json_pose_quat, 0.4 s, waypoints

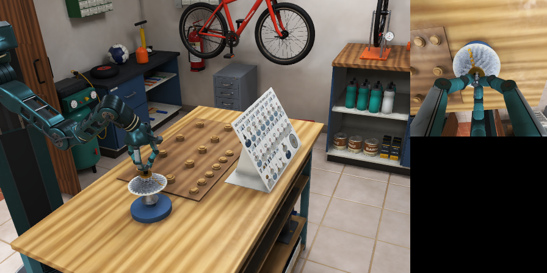R 542 326 193, 0 0 -100, -13 -99 0, 11, tips 0 -19 153, 8 5 150, -11 6 151. Base. Camera 1623 -67 849, -77 46 -45, 54 84 -7
{"arm": {"position": [0.542, 0.326, 0.193], "rotation": [0.000, 0.998, -0.064, 0.000], "gripper": 0.011, "thumb": [0.000, -0.019, 0.153], "index": [0.008, 0.005, 0.150], "middle": [-0.011, 0.006, 0.151]}, "base": [0.000, 0.000, 0.000]}

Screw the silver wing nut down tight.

{"arm": {"position": [0.541, 0.331, 0.194], "rotation": [0.000, 0.991, -0.132, -0.001], "thumb": [0.000, 0.010, 0.136], "index": [-0.009, -0.011, 0.136], "middle": [0.011, -0.013, 0.132]}}
